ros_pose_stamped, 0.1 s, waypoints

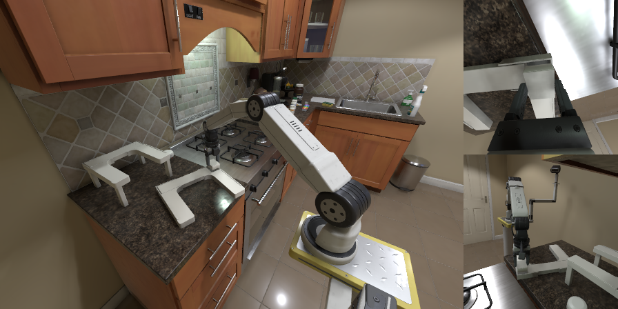R 655 -201 64, 0 0 -100, -34 -94 0, 44. Camera 158 404 557, 46 -73 -50, -84 -54 0
pose: {position: {x: 0.6545, y: -0.2009, z: 0.0643}, orientation: {x: -0.985, y: 0.171, z: 0.002, w: 0.002}}
gripper: {position: 0.0444}

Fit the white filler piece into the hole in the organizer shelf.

pose: {position: {x: 0.6541, y: -0.2019, z: 0.0589}, orientation: {x: -0.985, y: 0.171, z: 0.002, w: 0.002}}
gripper: {position: 0.0342}
